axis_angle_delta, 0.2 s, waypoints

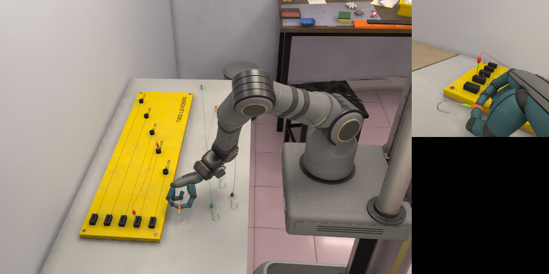R 469 92 46, 12 63 -77, 98 4 19, 0, tips 15 30 90, 16 46 92, 6 37 54. Base. Camera 279 860 935, 10 -77 -63, -99 -10 -4

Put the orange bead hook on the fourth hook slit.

position: 1.9 -1.6 2.7; rotation: -0.42 -0.81 0.42 19.2; gripper: 0.0; thumb: 0.1 0.4 -0.2; index: 0.0 -0.5 -0.2; middle: 0.0 0.0 0.0
base: 0.0 0.0 0.0
